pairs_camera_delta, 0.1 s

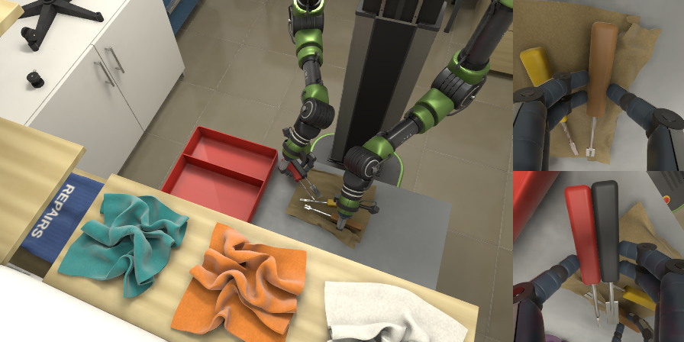R 132 -3 1256, 11 57 81, 89 -43 18, 38, tips 0 -28 145, 12 28 146, -12 28 146. L 269 150 1200, 6 52 85, -41 79 -45, 16, tips 0 16 144, 12 -17 146, -12 -17 146. Base. Camera 1183, -8 -48 -88

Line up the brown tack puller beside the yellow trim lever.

R: position x=+0 y=+0 z=+0 grip=-15 thumb thumb_x=+0 thumb_y=+21 thumb_z=-6 index index_x=+0 index_y=-19 index_z=-5 middle middle_x=+0 middle_y=-19 middle_z=-6 | L: position x=-6 y=-5 z=+3 rotation rx=-0.4 ry=-2.3 rz=-3.9 grip=-15 thumb thumb_x=+0 thumb_y=-20 thumb_z=-9 index index_x=+0 index_y=+17 index_z=-7 middle middle_x=+0 middle_y=+17 middle_z=-7 | base forward=+0 left=+0 turn_left=+0.0
